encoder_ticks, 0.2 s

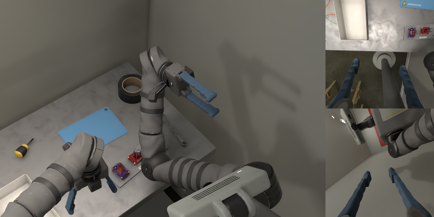R joints 55 -7 29 102 -60 142 71, 267 -320 459, -97 21 15, -19 -16 -97, 57. L joints 116 23 -99 111 -98 100 -147, 415 26 231, 0 0 -100, -35 -94 0, 124. Camera -104 492 1542, 34 -52 -79, -79 -61 6
2679,1966,2372,3207,1364,3662,2855,57,3370,2307,924,3307,937,3190,375,124

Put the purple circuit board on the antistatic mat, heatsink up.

2646,2059,2323,3234,1152,3736,2763,57,3370,2307,924,3307,937,3190,375,124
